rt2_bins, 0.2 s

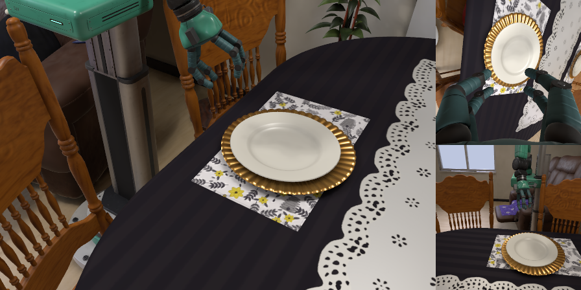R 48 512 200, -15 48 -87, -26 82 50, 57, tips 19 -36 147, 18 37 147, -18 36 147, -18 -37 147. Camera 756 947 670, -65 -41 -63, -54 84 1

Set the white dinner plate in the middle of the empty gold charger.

1 128 128 128 128 128 128 141 128 128 128 128 128 128 128 128 128 128 128 128
